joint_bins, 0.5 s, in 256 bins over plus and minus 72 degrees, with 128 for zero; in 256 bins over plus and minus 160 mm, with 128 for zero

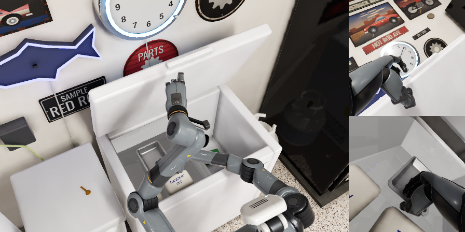R joints 58 19 -58 55 -142 56 -136, 653 28 22, -8 -1 -100, 99 12 -8, 23, tips 17 25 123, 25 66 124, 6 63 124, -14 63 121. L joints 82 25 -19 105 25 -85 37, 591 -12 717, 69 -29 -66, -61 25 -75, 29, tips 17 -15 108, 27 -77 109, 6 -44 75, -13 -40 66. Torso joints 538. Camera -89 385 1599, 53 -30 -80, -49 -87 0

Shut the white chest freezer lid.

131 140 133 152 129 142 131 106 128 122 128 128 131 128 128 136 129 128 136 128 128 128 128 128 127 128 128 75 128 128 128 128 128 128 128 128 128 128 128 128 129
